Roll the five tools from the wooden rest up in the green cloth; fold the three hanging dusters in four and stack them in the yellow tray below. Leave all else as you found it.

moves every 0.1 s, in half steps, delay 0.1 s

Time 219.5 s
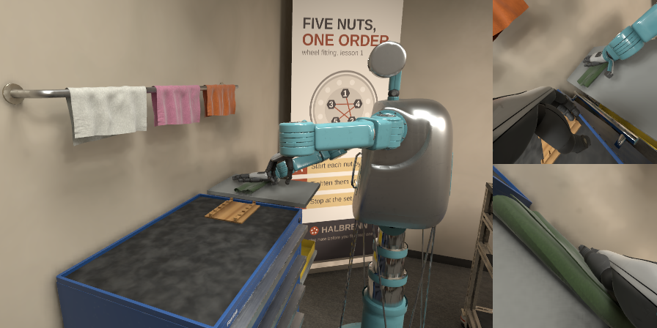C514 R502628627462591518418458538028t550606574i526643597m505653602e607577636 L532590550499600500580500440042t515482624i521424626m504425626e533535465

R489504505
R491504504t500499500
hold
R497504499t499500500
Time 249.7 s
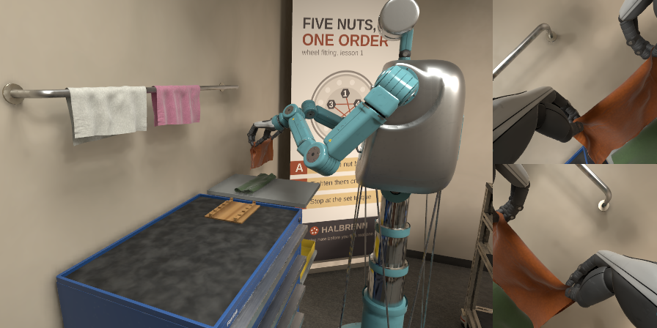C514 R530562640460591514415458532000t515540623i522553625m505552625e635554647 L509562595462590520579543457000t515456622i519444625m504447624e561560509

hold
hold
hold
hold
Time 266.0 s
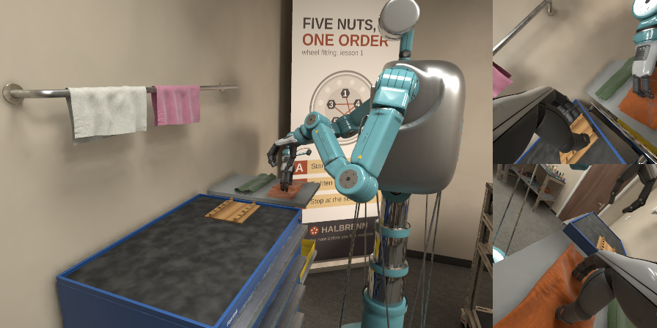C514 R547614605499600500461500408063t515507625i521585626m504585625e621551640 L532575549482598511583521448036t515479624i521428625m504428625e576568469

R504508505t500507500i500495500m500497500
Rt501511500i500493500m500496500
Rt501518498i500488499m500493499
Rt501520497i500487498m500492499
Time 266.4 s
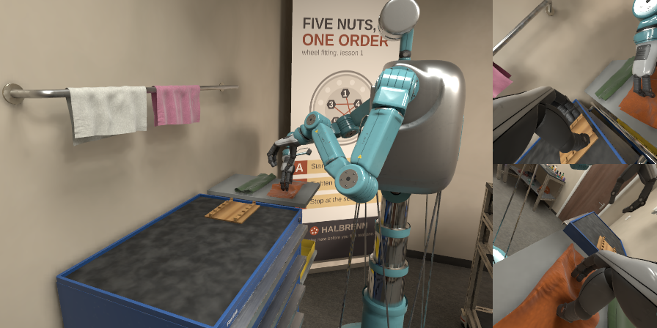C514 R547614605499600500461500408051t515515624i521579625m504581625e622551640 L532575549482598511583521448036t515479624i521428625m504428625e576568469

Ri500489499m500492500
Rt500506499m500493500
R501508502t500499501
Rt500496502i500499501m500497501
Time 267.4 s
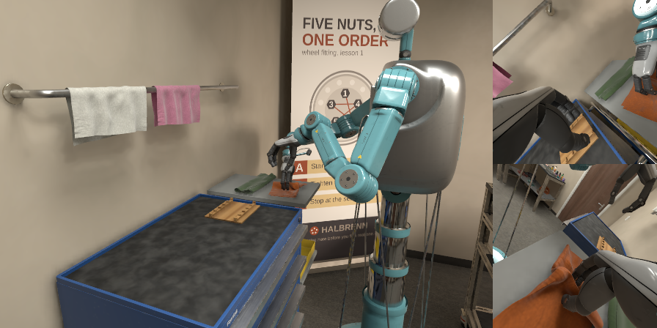C514 R547614605499600500461499408032t516525623i521572625m504572625e621551640 L532575549482598511583521448036t515479624i521428625m504428625e576568469

Rt500490501i500505501m500504501
Rt500491501i500504501m499503501
R503508503t500493501
Rt500501500i501500500m500501500
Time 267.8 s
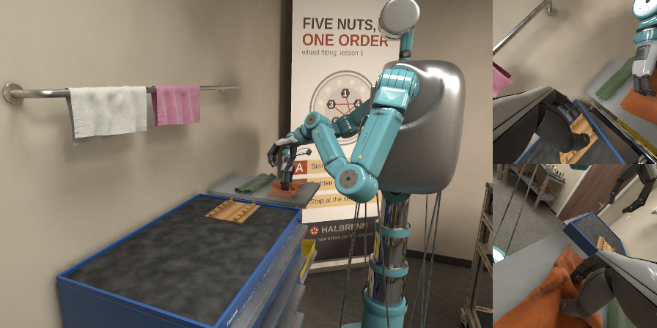C514 R547614605499600500461500408045t515517624i521577626m504577625e622551640 L532575549482598511583521448036t515479624i521428625m504428625e576568469

Rt501508499i500496499m500498499
Rt501514498i500492499m500496499
Rt501518497i499489498m500494499
Rt502520496i500488498m500493499
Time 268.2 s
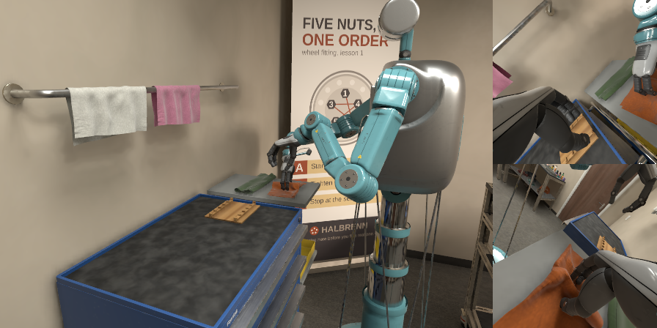C514 R547614605499600500461500408030t516527623i521571625m504573624e622551640 L532575549482598511583521448036t515479624i521428625m504428625e576568469

Ri500490498m500494499
R501506502i500493499m500495500
R501508502t500502500i500497500
Rt499496502i500501501
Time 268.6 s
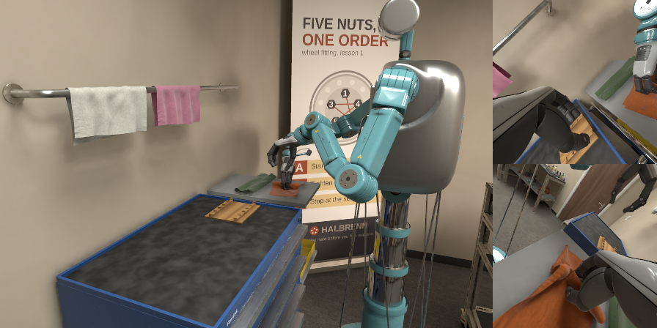C514 R547615605499600500461499408009t517540620i521561623m504566623e621551640 L532575549482598511583521448036t515479624i521428625m504428625e576568469

Rt499494503
Ri500503501m500500501
Rt499494502i500504502m500501502
R502510504t499491503i500504502m500500502
Rt499497501m500502501
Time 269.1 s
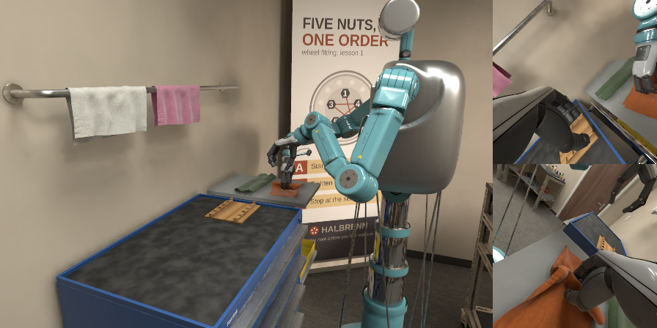C514 R547614605499600500461499408014t516535623i521562624m504565624e621551640 L532575549482598511583521448036t515479624i521428625m504428625e576568469

R503510503t500503500i500499500m501500500
Rt500509498i500495499m500498500
R503508503t501514496i500492498m500496499
Rt501517493i500489496m500494498
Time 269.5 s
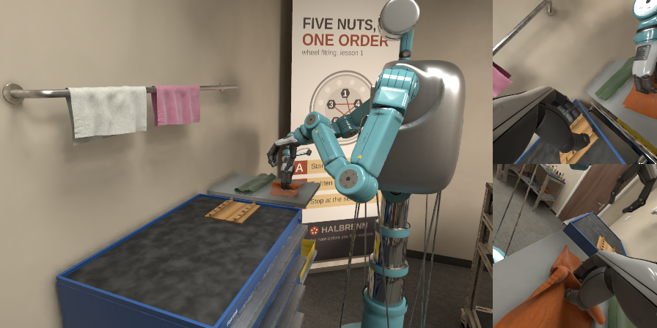C514 R547615605499600500461499408005t516541622i521559624m504563624e622551640 L532575549482598511583521448036t515479624i521428625m504428625e576568469

R502508504t502517493i500489496m500494498
hold
R503508501t502514494m500496499
Rt502513495
Rt502515493i499488496m500496499
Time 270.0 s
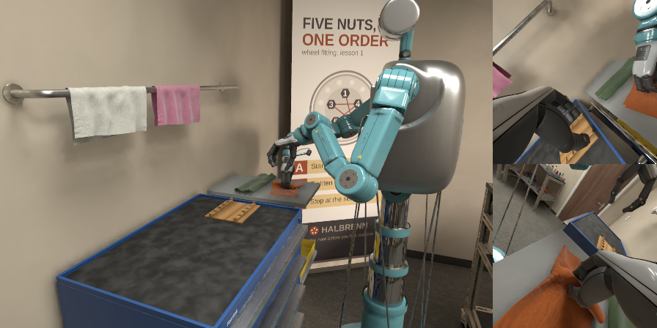C514 R547615605499600500461499408000t515545621i522558624m504559623e622551640 L532575549482598511583521448036t515479624i521428625m504428625e576568469

Rt502516493i499487496m500496499
R503510501m500495499
Rt503517492i499486495
R503508503m500495498
Rt503518492
hold
Ri498486495
R503510501m501495498
Rt503518491i498485494
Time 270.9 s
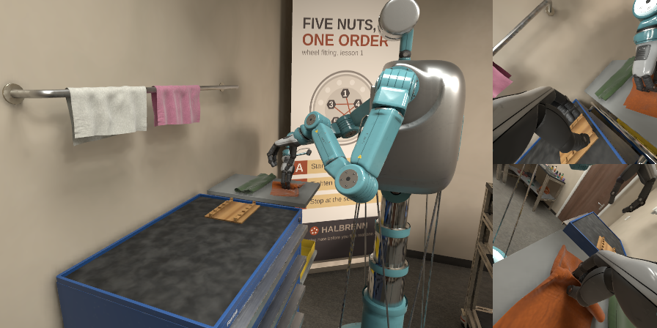C514 R547614605499600499461499408000t515544622i521558624m504558623e622551640 L532575549482598511583521448036t515479624i521428625m504428625e576568469

Rt503519491
Rm500495498
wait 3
R501502502
hold
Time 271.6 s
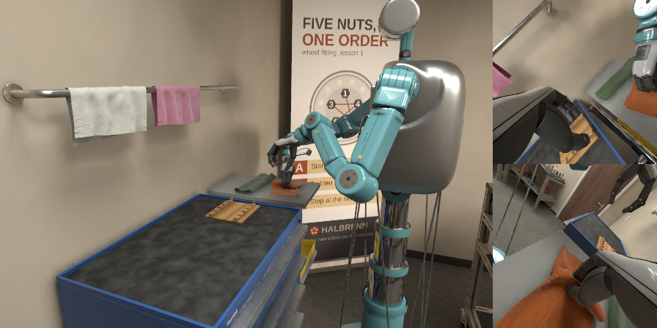C514 R547614605500600500461500408000t515544622i520558624m504557623e622551640 L532575549482598511583521448036t515479624i521428625m504428625e576568469

R501498502
R501490502
R500484500
R500478500
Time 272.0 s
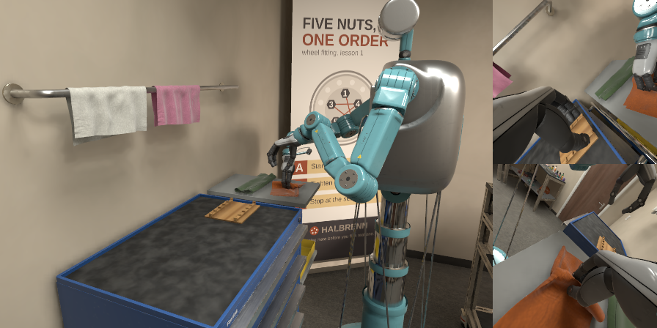C514 R547613605500600500461500408000t515545622i520558624m504557623e622550641 L532575549482598511583521448036t515479624i521428625m504428625e576568469

R500476500
R498476501
R498478501
R500478500
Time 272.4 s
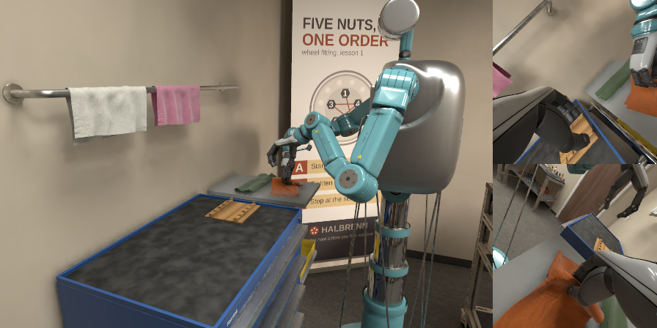C514 R547608605500600500461500408000t515545622i520558624m504557623e622549643 L532575549482598511583521448036t515479624i521428625m504428625e576568469

R502478499
R500476500
R500472500
R500468500
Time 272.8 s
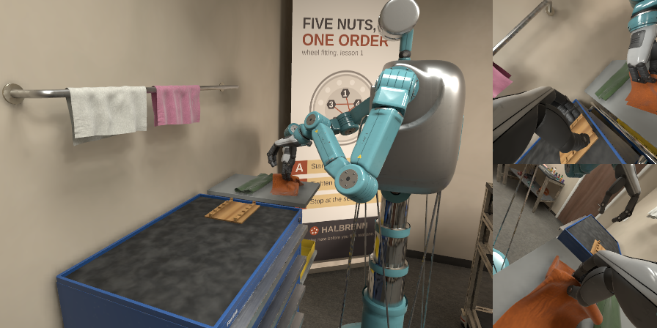C514 R547602605500600500461500408000t515545622i520558624m504557623e622547644 L532575549482598511583521448036t515479624i521428625m504428625e576568469

R500466500
R500466500
R500466500
R499464498
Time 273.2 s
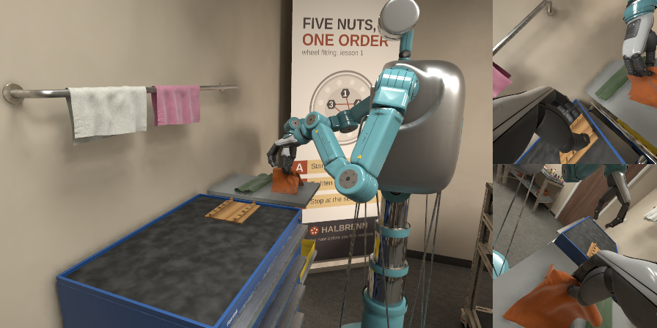C514 R547595605500600500461500408000t515545622i520558624m504557623e622545646 L532575549482598511583521448036t515479624i521428625m504428625e576568469

R498464501
R500464500
R500464500
R500464500
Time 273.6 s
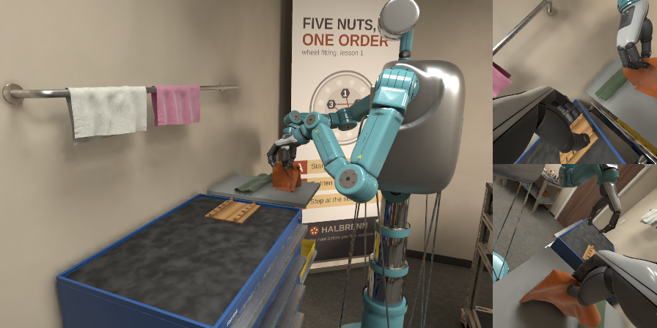C514 R547587605500600500461500408000t515545622i520558624m504557623e622542648 L532575549482598511583521448036t515479624i521428625m504428625e576568469

R500468500
R500474500
R500482500
R500488500
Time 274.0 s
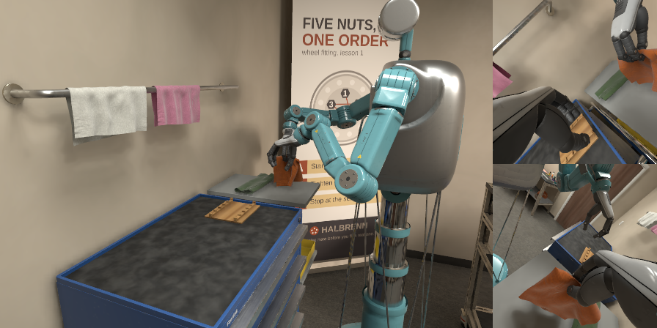C514 R547582605500600500461500408000t515545622i520558624m504557623e621540649 L532575549482598511583521448036t515479624i521428625m504428625e576568469

hold
hold
hold
hold
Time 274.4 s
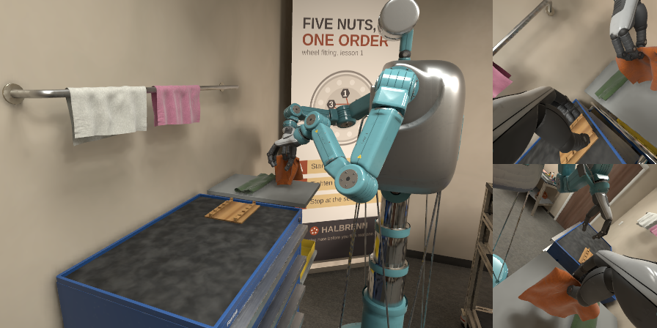C514 R547581605500600500461500408000t515545622i520558624m504557623e621540649 L532575549482598511583521448036t515479624i521428625m504428625e576568469

hold
hold
hold
hold
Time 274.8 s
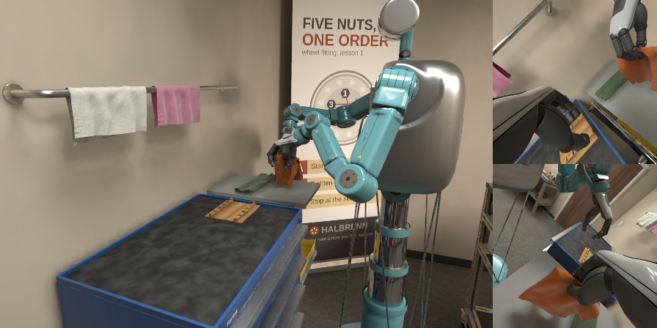C514 R547581605500600500461500408000t515545622i520558624m504557623e621540649 L532575549482598511583521448036t515479624i521428625m504428625e576568469

hold
hold
hold
R500502500498500501500
R501508502496500502500
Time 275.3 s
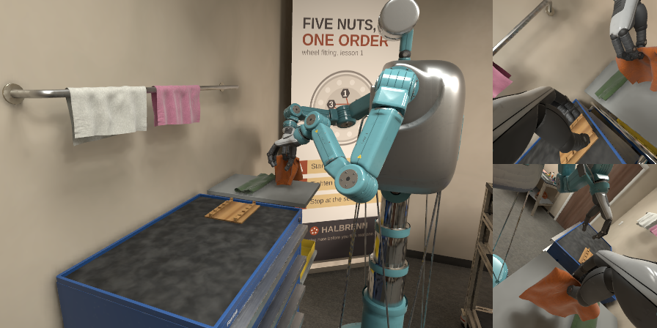C514 R547581605500600500461499408000t515545622i520558624m504557623e621540649 L532575549482598511583521448036t515479624i521428625m504428625e576568469

R502514505495500502500
R506520508493502503500
R507526510489502505500
R508530512489500505500
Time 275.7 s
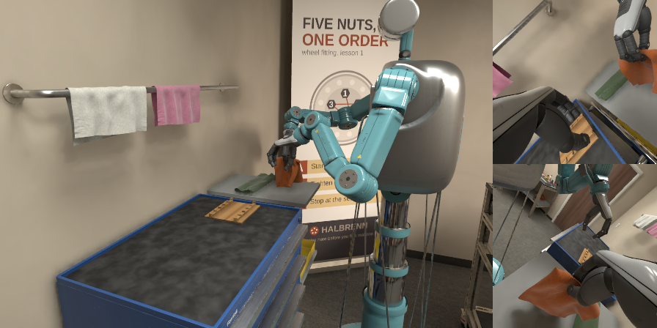C514 R548585606497600494460493409000t515545622i520558624m504557623e624543650 L532575549482598511583521448036t515479624i521428625m504428625e576568469

R508528514489500505500
R508524514487502506500
R510520517486502504500
R512516521489502505500e524506509
